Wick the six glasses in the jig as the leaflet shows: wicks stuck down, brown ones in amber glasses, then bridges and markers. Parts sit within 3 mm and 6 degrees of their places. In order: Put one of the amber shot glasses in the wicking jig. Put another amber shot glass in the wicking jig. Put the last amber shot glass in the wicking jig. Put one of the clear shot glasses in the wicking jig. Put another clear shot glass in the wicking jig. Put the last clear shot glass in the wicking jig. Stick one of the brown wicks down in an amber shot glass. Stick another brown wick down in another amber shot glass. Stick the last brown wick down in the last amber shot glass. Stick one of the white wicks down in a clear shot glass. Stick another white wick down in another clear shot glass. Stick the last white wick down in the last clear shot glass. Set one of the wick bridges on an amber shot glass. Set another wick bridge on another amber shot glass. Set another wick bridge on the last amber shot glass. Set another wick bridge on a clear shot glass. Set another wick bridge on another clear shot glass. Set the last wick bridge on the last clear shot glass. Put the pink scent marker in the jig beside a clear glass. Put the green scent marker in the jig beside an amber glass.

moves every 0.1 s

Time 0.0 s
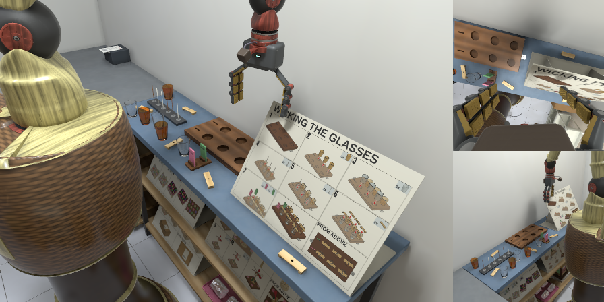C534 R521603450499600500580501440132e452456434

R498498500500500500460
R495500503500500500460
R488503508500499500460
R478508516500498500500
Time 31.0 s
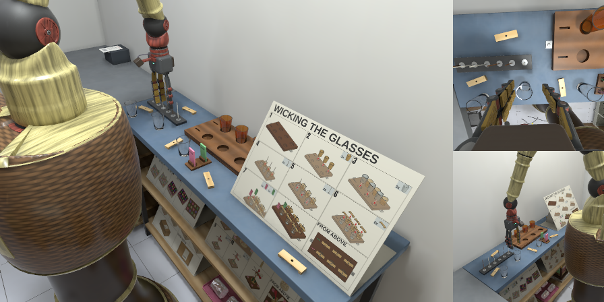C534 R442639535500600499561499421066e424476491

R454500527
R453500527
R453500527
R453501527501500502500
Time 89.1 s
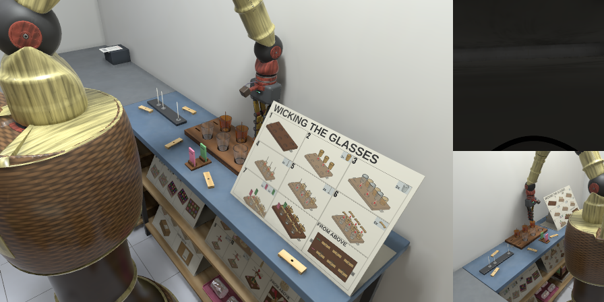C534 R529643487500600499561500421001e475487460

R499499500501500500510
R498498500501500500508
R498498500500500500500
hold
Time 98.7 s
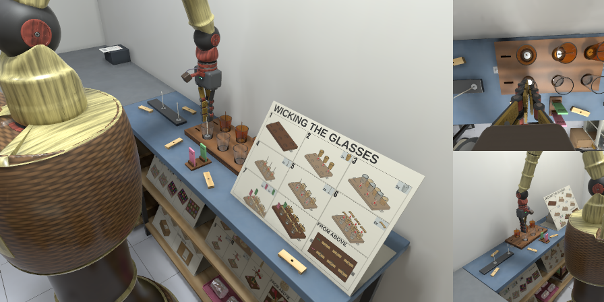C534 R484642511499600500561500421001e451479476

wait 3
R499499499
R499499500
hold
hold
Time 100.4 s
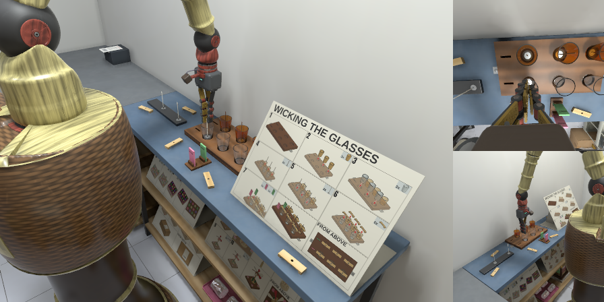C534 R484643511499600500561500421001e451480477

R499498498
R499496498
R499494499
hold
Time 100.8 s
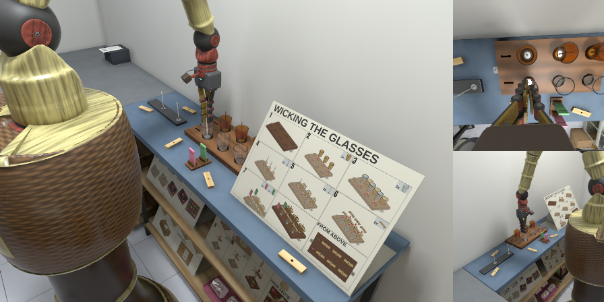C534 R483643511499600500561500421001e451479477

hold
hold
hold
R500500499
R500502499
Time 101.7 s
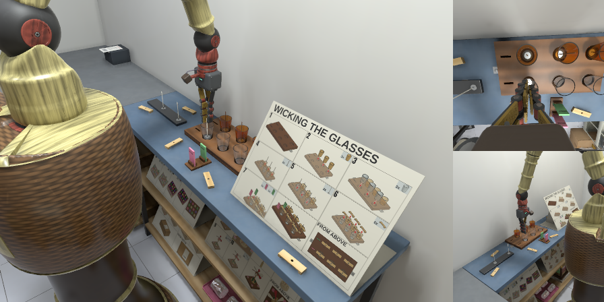C534 R484643511499600500561500421001e451480477

hold
hold
hold
hold
hold
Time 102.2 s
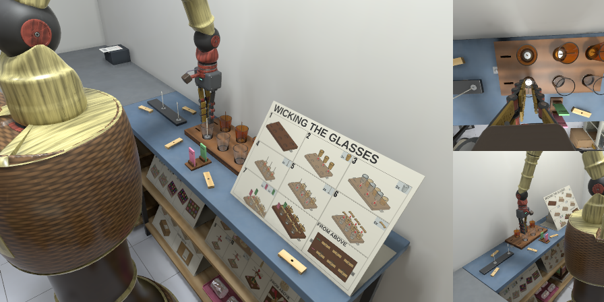C534 R484643511499600500561500421014e451480477

R500489499
R499479500
R495468505
R488464512
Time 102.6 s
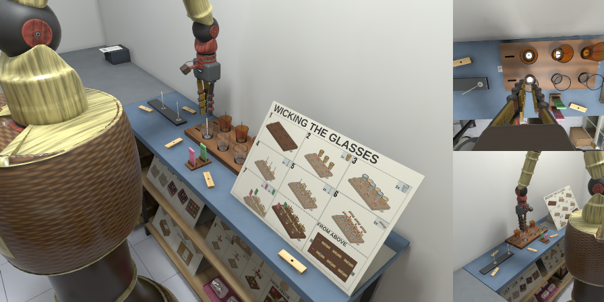C534 R483636512499600500561500421014e448475475

R479468525
R470479536
R465491542
R464497543
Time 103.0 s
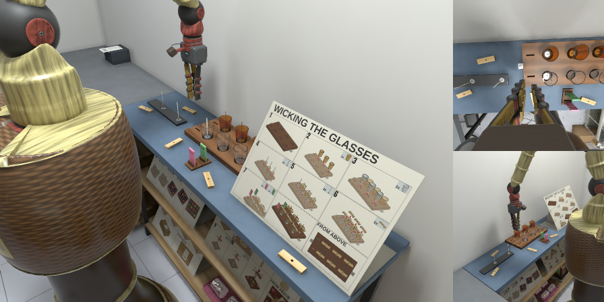C534 R470627528500600499561499421014e438470479

R464501543
R464502542
R464503541
R465502542
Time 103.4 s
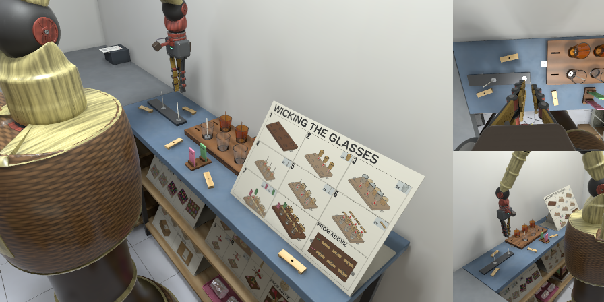C534 R457628544500600499561499421014e430473489

R464503543
R464504543
R466507541
R469511537
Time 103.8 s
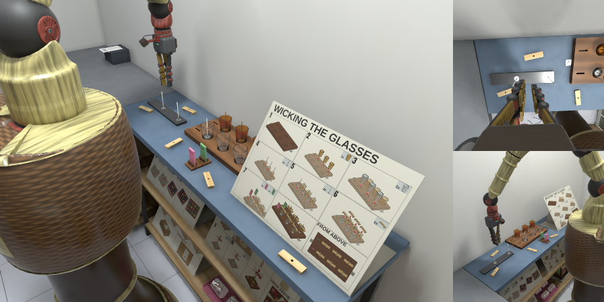C534 R440631565500600499561499421014e422479499

R476515527
R485516517
R493513508
R498508501
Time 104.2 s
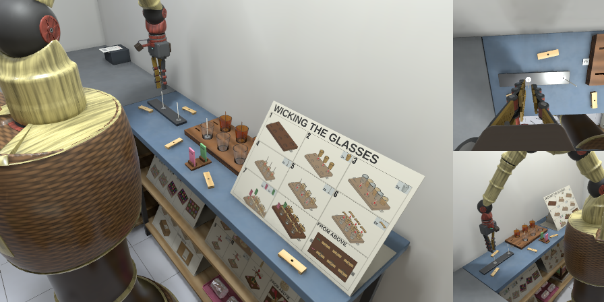C534 R434638572500600499561499421014e418486506

hold
hold
hold
R500499499
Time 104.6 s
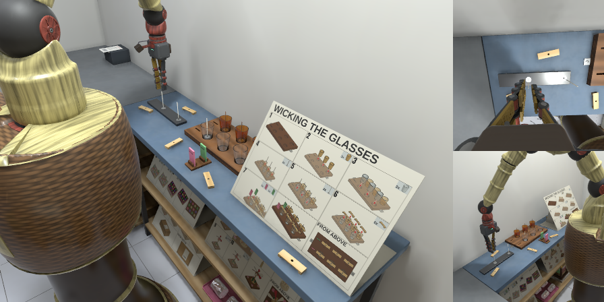C534 R434638571499600499561500421014e418487506

hold
hold
R501498499
R501498498
R501498498
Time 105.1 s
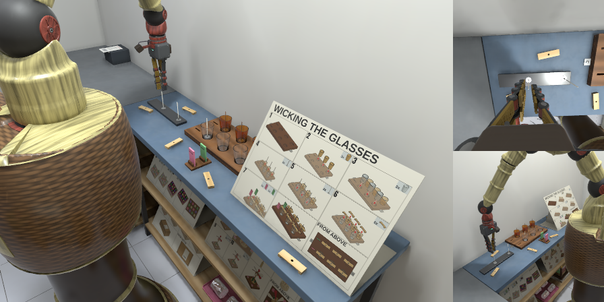C534 R434638571499600499561500421014e419487506

hold
hold
R500504499
R500509499
R500513498
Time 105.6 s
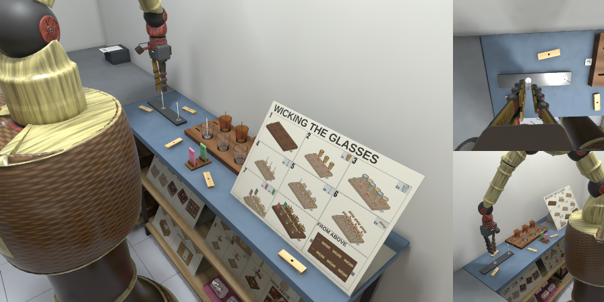C534 R434641571499600499561500421014e419489507

R500511499
R500508498
R500503498
R500500498
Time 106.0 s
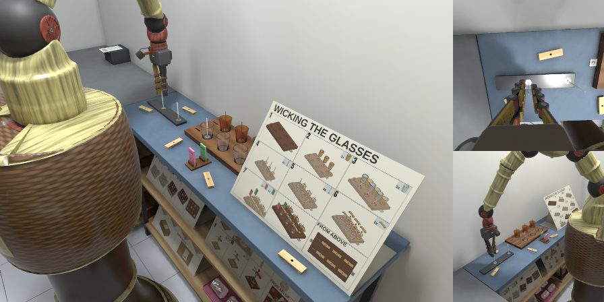C534 R434645571499600499561500421014e419491509

hold
R500498499500500500486
R500498499
hold
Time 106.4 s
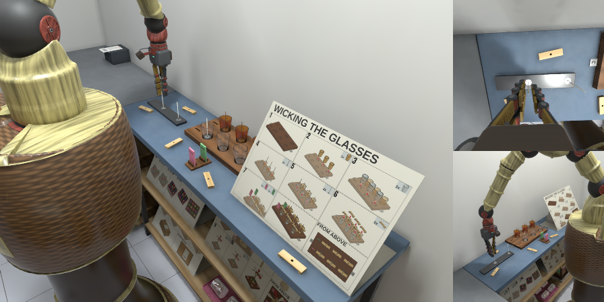C534 R434645571499600499561500421013e419492509

hold
hold
hold
hold
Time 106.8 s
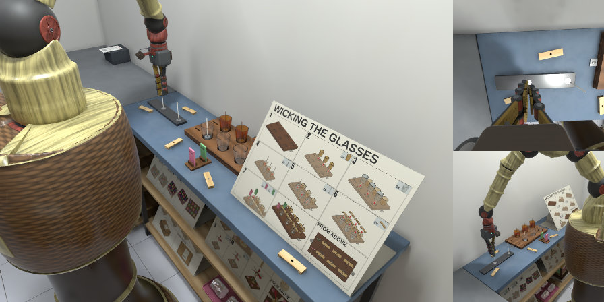C534 R434645571499600499561500421001e419492509

hold
R501497498
R501489498
R501479497
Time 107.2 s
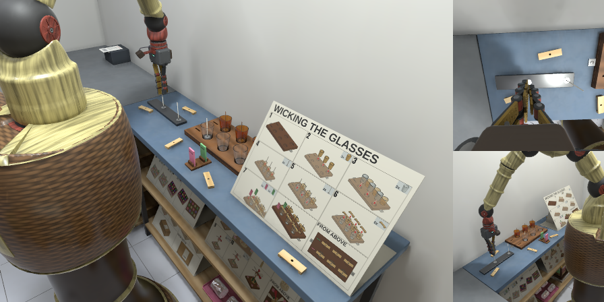C534 R434644571499600499561500421001e419491508

R505465493
R510457485
R519456477
R525463468
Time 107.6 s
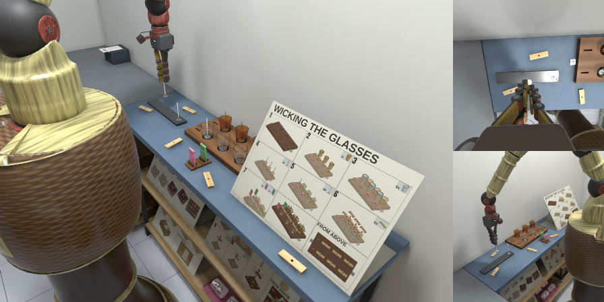C534 R440626564499600500561500421001e420478499

R530472462
R533480459
R535488456
R535493455
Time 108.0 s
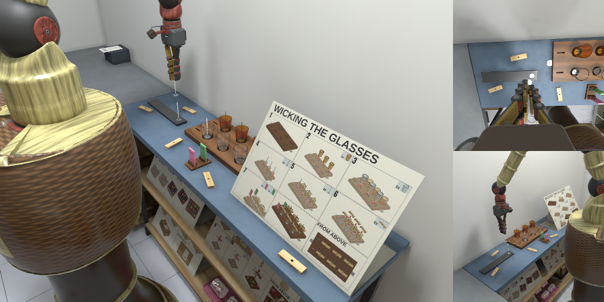C534 R454619547499600500561501421001e426469487

R535496455
R535497455
R536498455
R536498455
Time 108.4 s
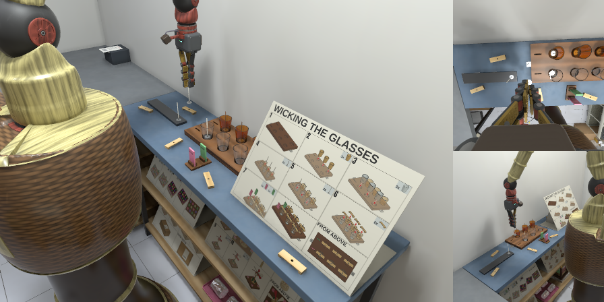C534 R467618531499600500561501421001e433465477

R536498454499500499500
R536497455
R535499455
R535501455
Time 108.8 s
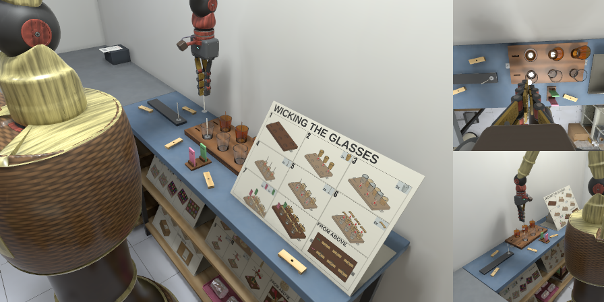C534 R483618511499600500561501421001e440463468

R535505455
R534510457
R528519464
R521526473
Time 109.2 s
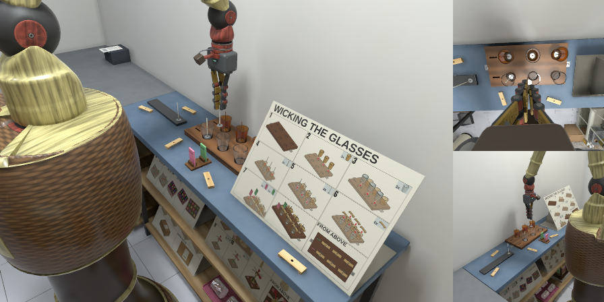C534 R496624495498600500561501421001e449465461

R511532486
R504534496
R498533499
R498527500
